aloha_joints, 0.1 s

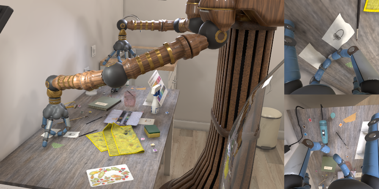R joints 87 82 -91 96 81 -90 -114, 561 -660 214, 0 0 -100, -55 84 0, 21, tips 0 -20 163, 144 0 160, 0 20 163, -146 0 157. L joints 19 68 -93 56 72 -77 33, 825 124 8, 0 3 -100, -99 11 0, 9, tips 0 14 163, 140 0 163, 0 -15 163, -141 0 162. Torso joints 345. Base. Camera 342 1567 749, 3 -95 -33, -100 -4 3
[0.332, 1.195, -1.620, 0.970, 1.251, -1.336, 0.577, 0.05, 0.000, 0.014, 0.163, 0.140, 0.000, 0.163, 0.000, -0.015, 0.163, -0.141, 0.000, 0.162, 1.524, 1.423, -1.586, 1.676, 1.421, -1.571, -1.996, 0.11, 0.000, -0.020, 0.163, 0.144, 0.000, 0.160, 0.000, 0.020, 0.163, -0.146, 0.000, 0.157, 0.345, 0.000, 0.000, 0.000]

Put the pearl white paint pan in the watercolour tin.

[0.332, 1.195, -1.620, 0.971, 1.251, -1.336, 0.577, 0.00, 0.000, 0.013, 0.162, 0.137, 0.000, 0.164, 0.000, -0.012, 0.162, -0.137, 0.000, 0.164, 1.524, 1.423, -1.586, 1.677, 1.421, -1.571, -1.996, 0.10, 0.000, -0.020, 0.162, 0.147, 0.000, 0.156, 0.000, 0.020, 0.162, -0.146, 0.000, 0.157, 0.345, 0.000, 0.000, 0.000]
